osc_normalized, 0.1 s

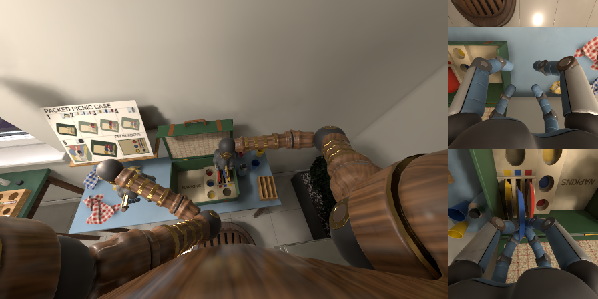R 535 -56 229, 17 6 -98, 69 70 17, 6, tips 0 -12 178, 14 0 178, 1 13 178, -11 -1 178. L 389 375 298, 0 0 -100, -71 71 0, 65, tips 0 42 179, 42 0 179, 0 -42 179, -42 0 179. Base. Camera 105 -10 1083, 53 -7 -84, -13 -99 0

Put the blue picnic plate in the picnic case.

[0.000, -0.001, -0.007, 0.000, 0.000, 0.000, 1.00, 0.000, 0.000, 0.000, 0.000, 0.000, 0.000, 0.000, 0.000, 0.000, 0.000, 0.000, 0.000, 0.000, 0.000, 0.000, 0.000, 0.000, 0.000, 0.33, 0.000, 0.000, 0.000, 0.000, 0.000, 0.000, 0.000, 0.000, 0.000, 0.000, 0.000, 0.000, 0.000, 0.000, 0.000]
